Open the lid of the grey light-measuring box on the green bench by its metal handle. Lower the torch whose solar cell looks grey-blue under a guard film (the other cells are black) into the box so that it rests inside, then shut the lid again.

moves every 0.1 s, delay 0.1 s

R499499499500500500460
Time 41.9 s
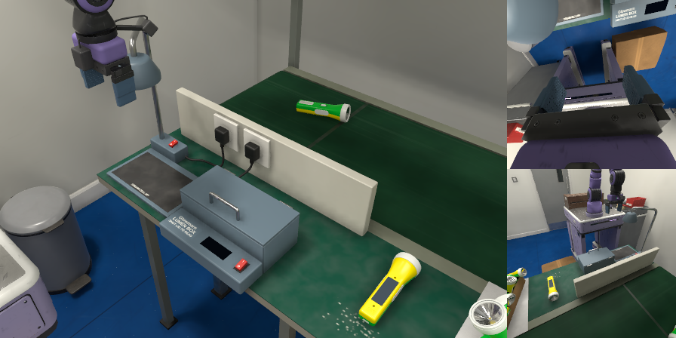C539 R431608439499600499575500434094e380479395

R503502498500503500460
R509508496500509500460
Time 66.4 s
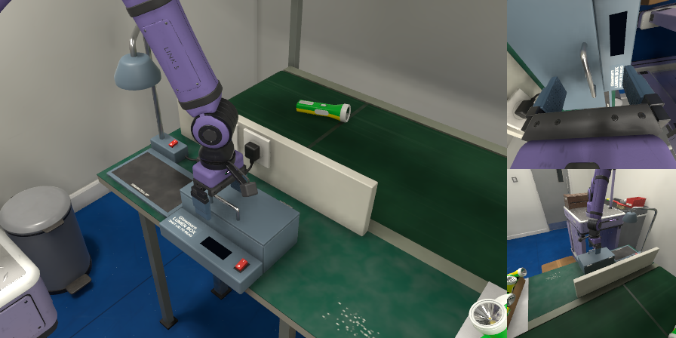C539 R483662422500600500434500425094e435520423

R495461493
R491460491
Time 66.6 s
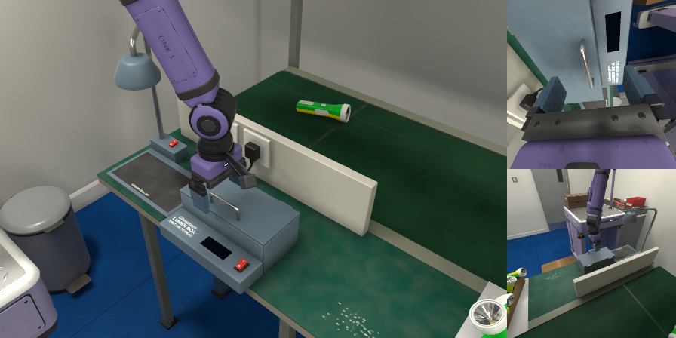C539 R482656420500600500434500425094e432516422

R489463488
R490472490
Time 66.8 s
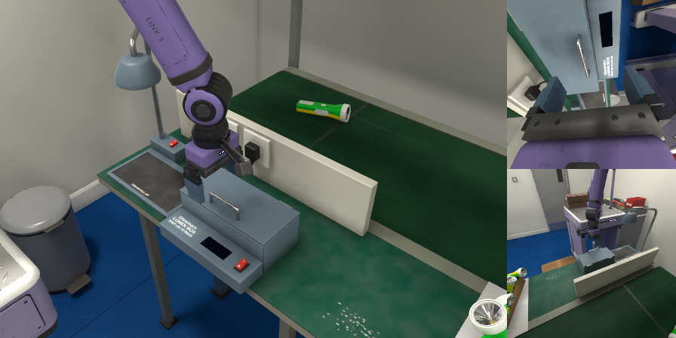C539 R480647418500600501434500425094e426510420

R492481492
R495489496
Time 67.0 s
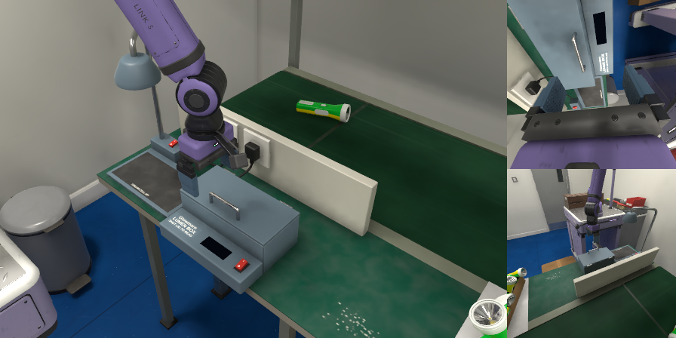C539 R478642416500600501434500425094e422505418

R498496498
hold
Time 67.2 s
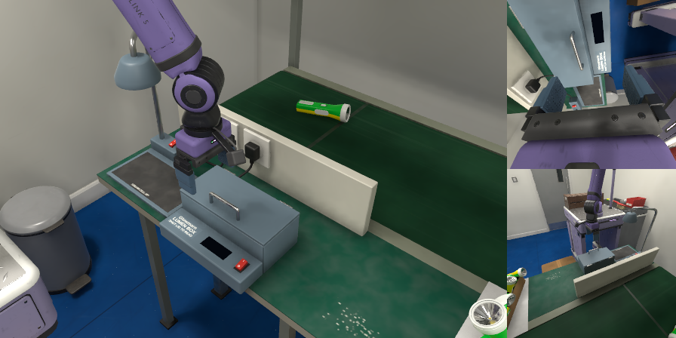C539 R478640416500600500434500425094e420503417

hold
hold
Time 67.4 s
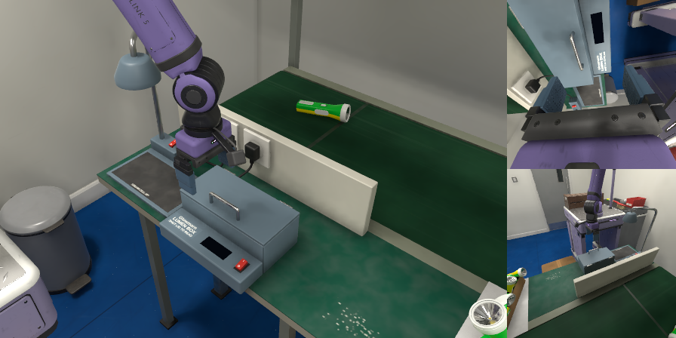C539 R478640416500600500434500425094e420503417

hold
hold
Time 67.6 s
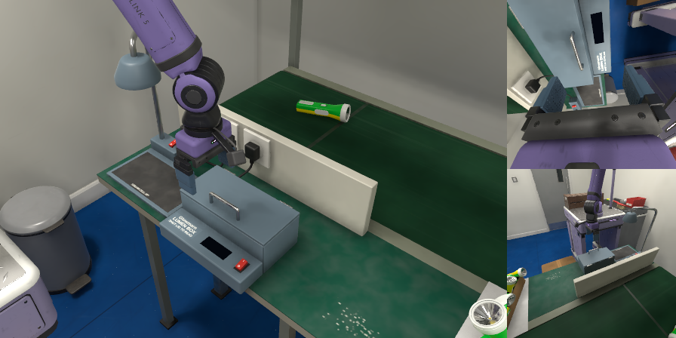C539 R478640416500600500434500425094e420503417

hold
hold
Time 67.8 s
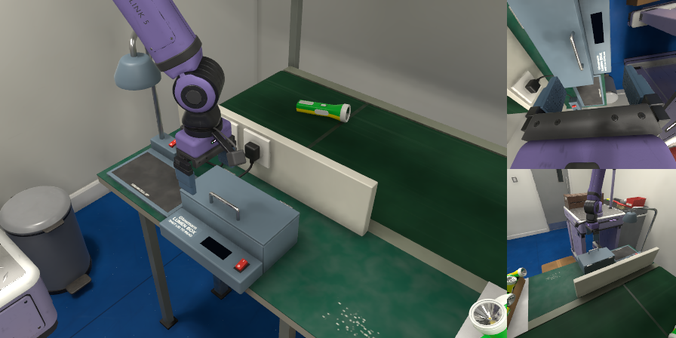C539 R478640416500600500434500425094e420503417

hold
hold
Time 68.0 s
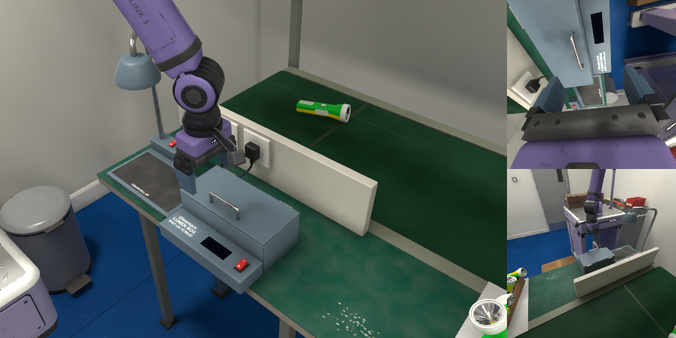C539 R478640416500600500434500425094e420503417

done
